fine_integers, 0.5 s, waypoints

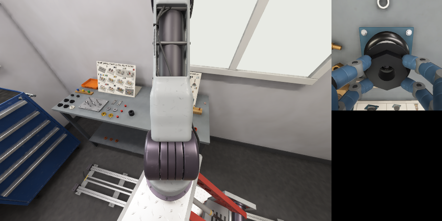R 384 -425 936, 0 0 -100, 98 19 0, 40, tips 19 -28 146, 18 29 146, -18 28 146, -18 -28 146. Base. Camera 160 117 1518, 28 -63 -72, -91 -41 0
38440,-42457,93564,19899,24240,-27,4031,1910,-2773,14614,1842,2858,14611,-1842,2757,14594,-1842,-2758,14604,0,0,0

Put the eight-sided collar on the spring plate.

38425,-42619,93139,19986,24177,-27,2547,1878,-1308,14216,1842,569,13949,-1842,597,13938,-1842,-601,13949,5,-5,1
